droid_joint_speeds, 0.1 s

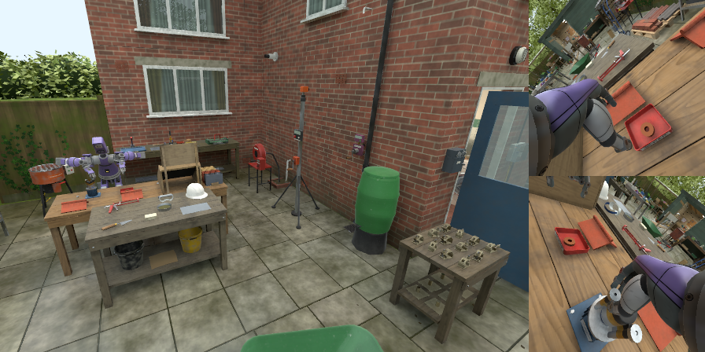R joints 146 54 -104 123 84 -56 36, 488 -105 976, 0 0 -100, 80 60 0, 24, tips 15 27 124, 24 67 126, 6 65 125, -10 43 56. L joints 139 66 -89 127 69 -84 60, 494 230 1004, 3 9 -100, -100 -1 -3, 49, tips 15 -3 124, 15 -90 125, 6 -44 74, -10 -40 66. Torso joints 336. Base. Camera 4045 544 2097, -85 40 -34, 42 91 1

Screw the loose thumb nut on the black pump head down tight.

[-0.27, -0.01, 0.21, -0.62, 1.47, 0.03, -2.72, 0.71, 0.000, 0.000, 0.000, 0.000, 0.016, 0.000, 0.000, 0.010, 0.000, 0.000, 0.000, 0.000, 0.02, -0.01, 0.01, 0.01, 0.01, -0.02, 0.01, 0.49, 0.000, 0.000, 0.000, 0.000, 0.000, 0.000, 0.000, 0.000, 0.000, 0.000, 0.000, 0.000, -0.005, 0.000, 0.000, 0.00]
